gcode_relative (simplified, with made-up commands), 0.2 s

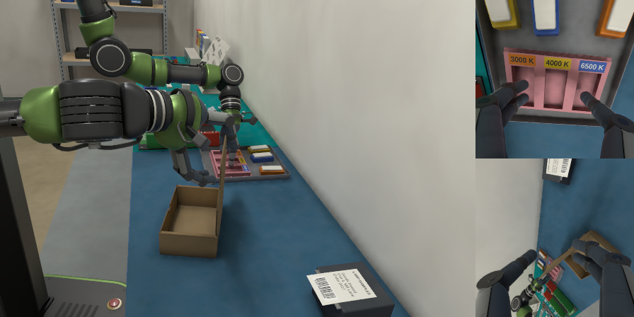R 500 -141 257, 51 43 -74, -57 -48 -67, 54, tips 0 -36 145, 12 35 146, -12 35 146. L 487 324 40, -1 1 -100, 26 -97 -2, 80, tips 0 49 146, 12 -48 147, -12 -48 147. Base. Camera 551 -701 543, -3 89 -45, 100 7 7

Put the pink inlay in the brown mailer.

T1 G91 G1 X0.0 Y0.0 Z0.0 A0.0 B0.0 C0.0 S54.5
T2 G91 G1 X0.6 Y-0.3 Z-6.5 A0.0 B0.0 C0.0 S80.3
